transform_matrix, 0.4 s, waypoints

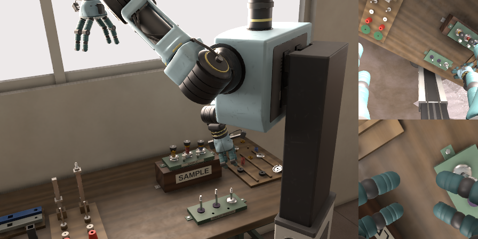R 221 -165 117, -27 -15 -95, -50 86 0, 31, tips 19 -23 109, 19 23 109, -19 23 109, -19 -23 109. L 559 115 606, 0 0 -100, 0 -100 0, 112, tips 19 66 131, 19 -66 131, -19 -66 131, -19 66 131. Base. Camera -323 847 777, 57 -73 -37, -80 -59 -5
right matrix: -0.822 -0.502 -0.269 0.221 -0.478 0.865 -0.153 -0.165 0.310 0.004 -0.951 0.117; gripper: 0.031; thumb: 0.019 -0.023 0.109; index: 0.019 0.023 0.109; middle: -0.019 0.023 0.109; ring: -0.019 -0.023 0.109
left matrix: 1.000 0.000 -0.003 0.559 0.000 -1.000 0.000 0.115 -0.003 0.000 -1.000 0.606; gripper: 0.112; thumb: 0.019 0.066 0.131; index: 0.019 -0.066 0.131; middle: -0.019 -0.066 0.131; ring: -0.019 0.066 0.131
base: 0.000 0.000 0.000

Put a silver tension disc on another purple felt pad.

right matrix: -0.933 -0.153 -0.326 0.214 -0.145 0.988 -0.047 -0.350 0.329 0.003 -0.944 0.093; gripper: 0.033; thumb: 0.019 -0.024 0.109; index: 0.019 0.025 0.109; middle: -0.019 0.025 0.109; ring: -0.019 -0.024 0.109
left matrix: 1.000 0.000 -0.002 0.559 0.000 -1.000 0.001 0.115 -0.002 -0.001 -1.000 0.606
